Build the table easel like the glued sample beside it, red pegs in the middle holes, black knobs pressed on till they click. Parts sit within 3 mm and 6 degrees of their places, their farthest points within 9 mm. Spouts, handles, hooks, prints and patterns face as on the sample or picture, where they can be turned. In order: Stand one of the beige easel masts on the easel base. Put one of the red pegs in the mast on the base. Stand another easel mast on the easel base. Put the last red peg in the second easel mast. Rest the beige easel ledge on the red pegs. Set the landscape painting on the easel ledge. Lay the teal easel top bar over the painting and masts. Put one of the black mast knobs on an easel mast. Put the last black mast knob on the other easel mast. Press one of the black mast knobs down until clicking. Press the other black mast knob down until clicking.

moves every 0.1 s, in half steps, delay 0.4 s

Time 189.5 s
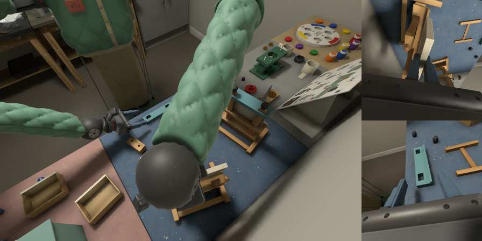C557 R442658364573545552558501419065e325536313 L496610281517596523470482594011e528537388

L503498502
R502498504
hold
R501498503
hold
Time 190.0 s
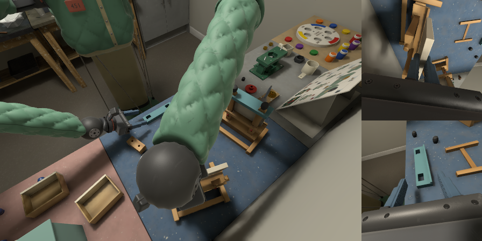C557 R443659364573545552558501419065e325536313 L496610281517596523470482594011e528537388

R501500503 L501498503
R502504504 L500504500501500498500
R507508507e505528496 L502510497
R510516510e502540494 L502516494
R513524513e516542494 L502522494501500498500
R518526517e528538495 L502524497
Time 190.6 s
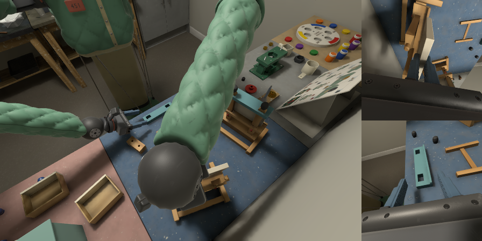C557 R443659364573545552558500419065e326536313 L497610281517596524470482594011e528537388

R519526518e529538496 L503524499
R517520514e527526497 L502516501
R509510508e523516499 L499508502
R503506507e520510499 L498502503
R502502504e516502499 L498500503
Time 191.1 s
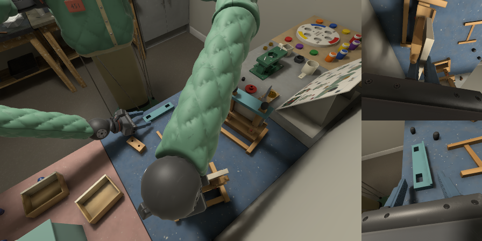C557 R447665367572545552558501419065e326546311 L497617279518595525470482593011e526540386

Re517500500
hold
hold
R498498503498500499460
R498498503498500499460
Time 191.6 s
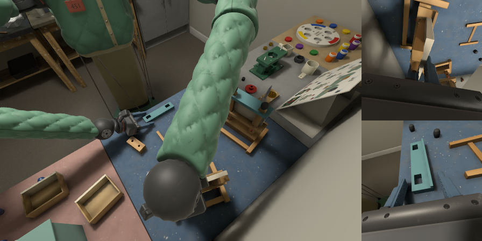C557 R449668368573545552558500419065e327551311 L497619279518595524470482594011e526542386

R501498503500500500460
R501498503499500502460
R501498503499500502490
R501498503500500500490
R501498503500500500490
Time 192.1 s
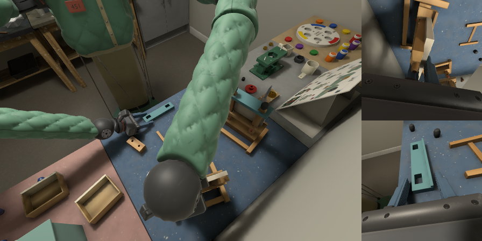C557 R449668368573545552558500419044e327551311 L497619279518595525470482594011e526542386

hold
hold
hold
R499498502
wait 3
L501496503500500500521
hold
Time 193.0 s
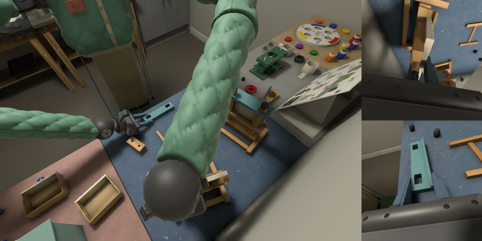C557 R449668368573545552558500419041e327551311 L497619279518595525470482594011e526542386

hold
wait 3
R501494503 L499494502
R501488503 L497486501
R501478503 L496474499
R500468500498500499500 L493464500
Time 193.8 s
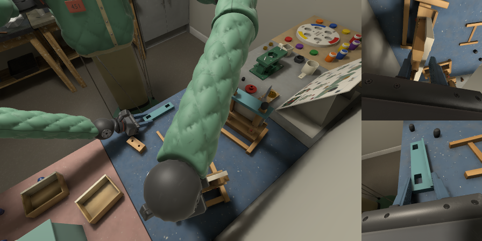C557 R449668368573545552558500419041e327551311 L497619279518595525470482594032e526542385

R503460495493500495500 L494458508496496499500
R509458487488498492500 L500458522489494498500
R513458477482496488500 L507462539482492498500
R520460468474496485500 L515466559475486497500
R522466464473496484500 L521474575472484498500e571482573
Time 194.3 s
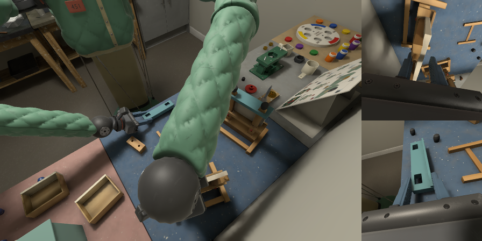C557 R449663368573546551558499419041e326547311 L496614278518595524469482594032e525540385

R522466461471494482500 L523476584470482498500e573484582
R521466459468494483500 L523478586470480501500e572490589
R518468464473494484500 L521482582473482503500
R518466464472494484500 L522486581478482504500
R518466464471494482500 L522492581479482505500
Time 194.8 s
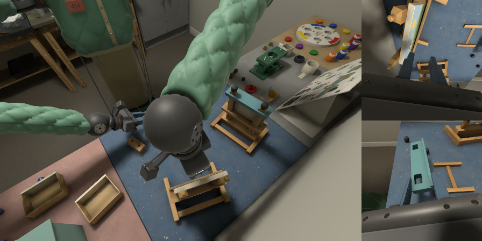C557 R453653359577546544560474424041e320543312 L500605293519598506459503591032e541532401

R517464461471494482500 L522496585480480508500
R516462460470492484500 L521502590480480508500
R516460463468492483500 L519510593482480509500e545528594
R516460463469492481500 L518520595485478511500e539530592
R514462461471492482500e503500499 L513526591488478514500e534534589
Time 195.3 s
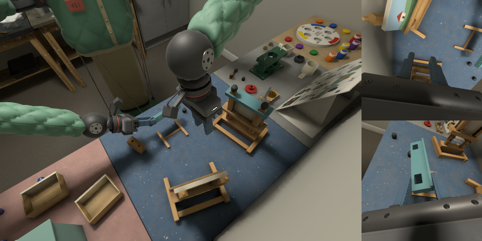C557 R459644348581545536557445439041e314544313 L506602315517597485443522579032e560530429

R514464461472494484500e507496500 L508530583490480515500e528536583
R515464464473494484500e506500499 L508536581491482513500
R515462464471494482500e506506499 L506540579494482513500
R516458460469492481500e501510498 L503542580497480515500
R514460461469492481500e501512498 L501546583498480518500
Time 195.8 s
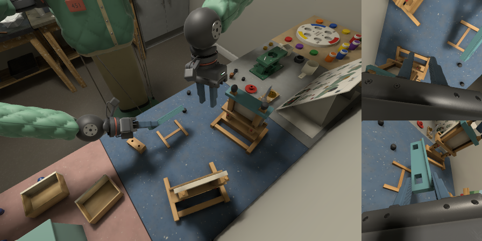C557 R464634337586542530551422463041e310543313 L511607340511596473426526562032e573536458

R513462463471494482500e501514498 L502548582499480519500
R512464465474496482500e504516498 L500542570501484516500
R513462463472494481500 L499534555502488511500
R514462461472494481500 L498520535502492508500
R514462461470496480500e509516497 L498510518501496506500
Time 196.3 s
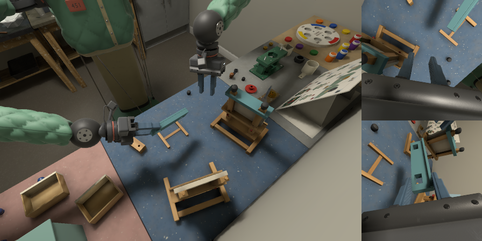C557 R469624327590535525538408491041e308544313 L513620362502595469413517545032e578546483

R513460460470496480500e509518497
R514458461470496480500e509526497
R514462461469496478500e512530496 L496496502
R512464465471496478500e512528496
R511466466475498480500
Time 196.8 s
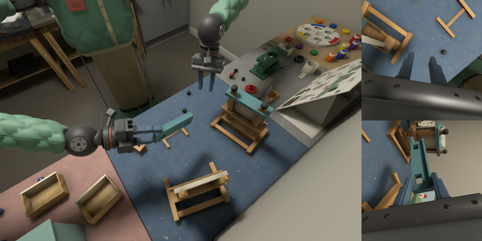C557 R473615316594525521521404518041e306548313 L514627373497595470408509538032e579552496

R513468467475500480500
R511468466476500479500e518532495
R512466465474500477500
R513466463474500477500
R513468463474500477500
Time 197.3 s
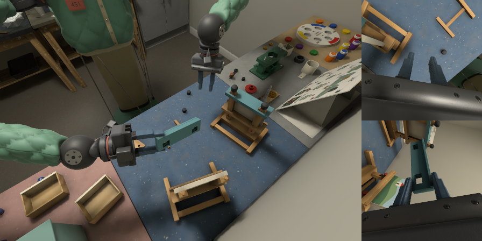C557 R478606306597513519503410544041e306554313 L513627373496595470408509538032e579551497

R511472464474502477500
R512474462475502476500
R510476461475504476500e532546500
R511480464477504477500e537532499
R513482463475504476500e544534499
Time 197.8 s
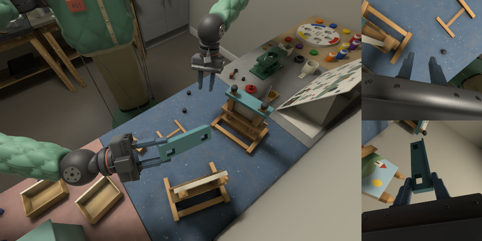C557 R482597295598497519486425565041e308564313 L513627373497595470408509538032e579552497

R514486459475506473500e548548501
R512492457477506474500e551556504
R513498460477508474500
R511508464475508473500
R507514468478508475500
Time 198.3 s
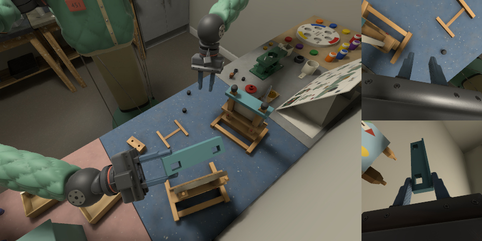C557 R486592284596479518473448581041e314574313 L513627373497595470408509538032e579552497

R505516475481508478500
R502514482485508483500
R501508491489506488500e540522506
R499504494495504494500e534504499
hold
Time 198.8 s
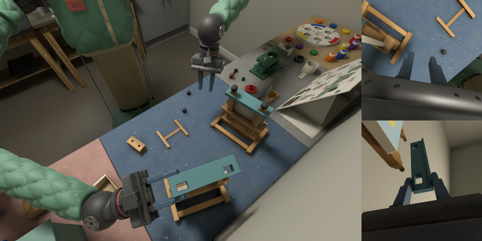C557 R490595273590462519470474592041e325589315 L513627373496595470408509538032e579552497

hold
hold
hold
hold
R494494501 L494498501
